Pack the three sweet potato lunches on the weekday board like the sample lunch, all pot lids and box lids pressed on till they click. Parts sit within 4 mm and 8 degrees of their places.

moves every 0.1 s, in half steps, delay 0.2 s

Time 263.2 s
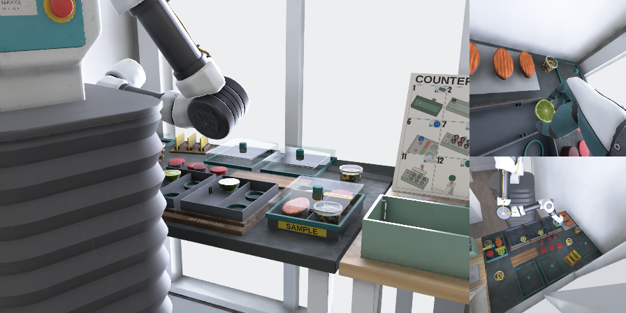C518 R421595572500600500463500593026t515518625i515574626m506543573r490541564l479539559e488553493

hold
R498514498
R496532496
R496542494
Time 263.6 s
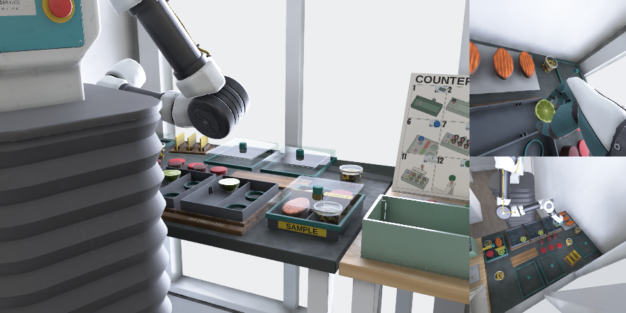C518 R421595572500600500463500593026t515518625i515574626m506543573r490541564l479539559e488553493

R494540496
R496532498
R498524500
R498512500
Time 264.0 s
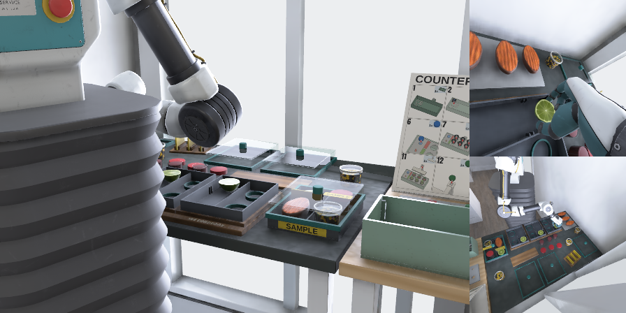C518 R421603571500600500463500593026t515518625i515574626m506543573r490541564l479539559e484556489

hold
hold
hold
hold
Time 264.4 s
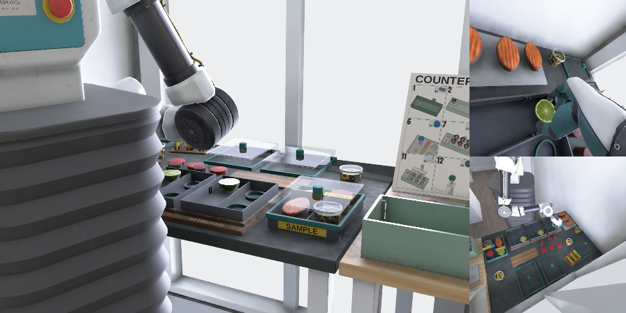C518 R421605571500600500463500593026t515518625i515574626m506543573r490541564l479539559e482557488

hold
R498500500
hold
hold
R496498500
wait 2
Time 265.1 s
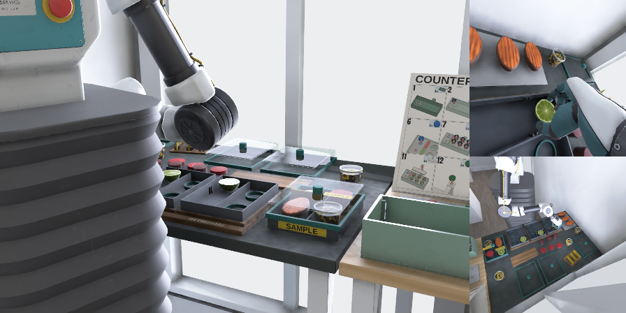C518 R421605571500600500463500593026t515518625i515574626m506543573r490541564l479539559e482557488

hold
Rt500501500i500499500r500499501
Rt500499500i500502500m500500501
Rt500496500i500505500r500500501l500500501
Rt500496500i500506500m500500501r500500501
Rt500496500
Rt500498500
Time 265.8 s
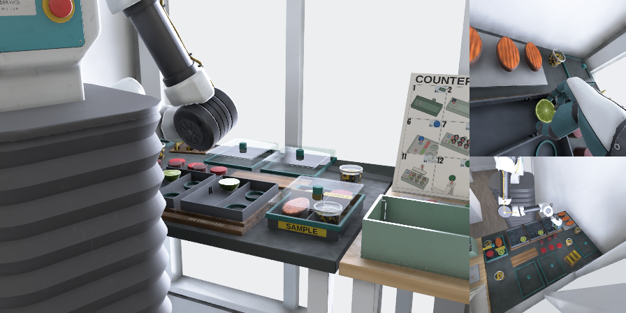C518 R420605571500600500463500593029t515516625i515577626m506543573r490540565l479539559e482557488

Ri500503500
R498498500
Rt500498500i501504500
hold
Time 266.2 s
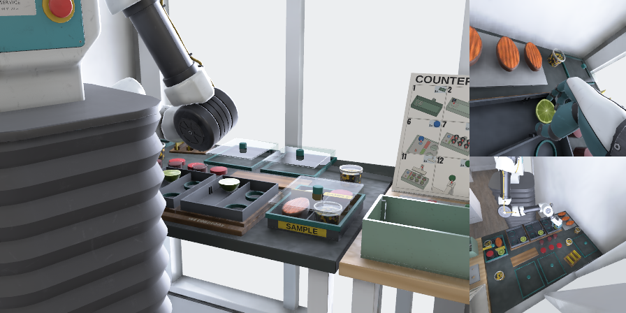C518 R420605571500600500463500593032t515514625i515579626m506543574r490540566l479539559e482557488

Rt500497499i501504499
hold
R498496500t500496500
R498492500i500504500
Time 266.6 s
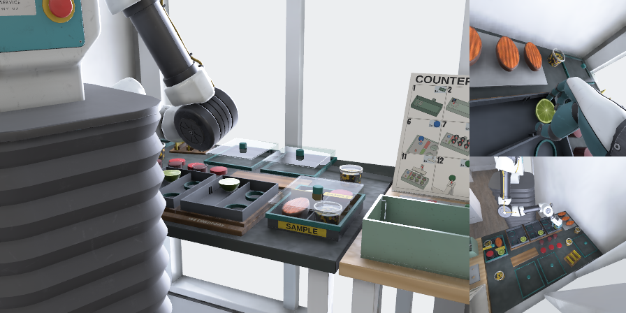C518 R421605571500600500463500593032t515515624i515580625m506543574r490540566l479539559e482557488

R498484500
R496478498t500496500
R496470500t500498500
R498464500t500501500
